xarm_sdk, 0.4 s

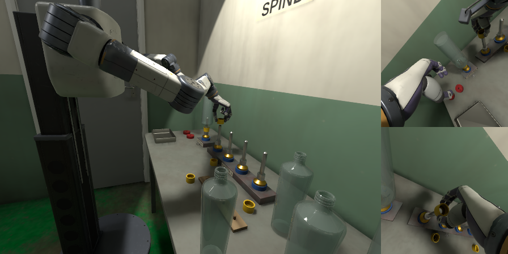R 609 119 933, 2 1 -100, 100 0 2, 30, tips 15 23 124, 24 68 125, 6 68 125, -10 43 56, -22 42 50. L 440 340 1033, 0 0 -100, -100 0 0, 44, tips 16 -17 124, 24 -76 125, 6 -77 125, -10 -40 66, -21 -39 59. Base. Camera 304 -748 1166, 15 94 -30, 99 -15 4
right.set_servo_cartesian([609.2, 118.6, 933.4, 178.7, -0.6, 90.2])
right.set_gripper_position(268)
right.move_thumb(14.9, 22.6, 124.2)
right.move_index(24.3, 67.6, 125.4)
right.move_middle(6.3, 68.1, 125.3)
right.move_ring(-10.0, 43.0, 55.6)
right.move_little(-22.0, 41.7, 50.5)
left.set_servo_cartesian([439.9, 339.7, 1032.7, 180.0, 0.0, -90.2])
left.set_gripper_position(394)
left.move_thumb(15.5, -16.9, 124.2)
left.move_index(23.6, -76.2, 125.1)
left.move_middle(6.2, -76.6, 125.3)
left.move_ring(-9.6, -39.9, 66.4)
left.move_little(-21.4, -39.0, 59.4)
base.move(0.0, 0.0, 0.0)

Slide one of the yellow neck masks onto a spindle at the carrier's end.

right.set_servo_cartesian([608.4, 118.5, 915.4, 178.8, -0.1, 90.2])
right.set_gripper_position(137)
right.move_thumb(16.8, 39.6, 120.4)
right.move_index(22.9, 58.7, 123.3)
right.move_middle(6.1, 59.3, 122.2)
right.move_ring(-10.3, 42.4, 55.8)
right.move_little(-21.6, 41.7, 50.4)
left.set_servo_cartesian([439.9, 339.8, 1032.7, 180.0, 0.0, -90.3])
left.move_thumb(15.4, -17.0, 124.2)
left.move_index(23.6, -76.0, 125.1)
left.move_middle(6.2, -76.5, 125.4)
left.move_ring(-9.7, -39.9, 66.4)
left.move_little(-21.2, -39.1, 59.5)
